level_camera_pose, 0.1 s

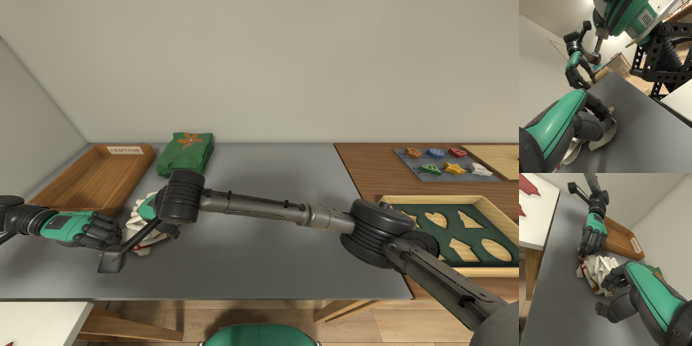R -219 385 199, -7 100 3, -86 -7 50, 30, tips 15 24 124, 21 69 125, 4 69 125, -12 70 121, -28 72 109. L -387 452 184, 50 86 -4, -86 51 7, 0, tips 16 -46 121, 20 -57 125, 4 -56 124, -13 -52 122, -28 -54 109. Base. Head 0 36. Camera 480, 0 70 71, 100 0 0
R445596300493600503414493550030t500500500i500500500m500500500r500500500l500500500 L403613296550586496414551507000t500500500i500500500m500500500r500500500l500500500 B500500500 E500500

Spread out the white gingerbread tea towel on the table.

Ri501500500 L403610296550587498413550506000t502485493i500513495m500504498
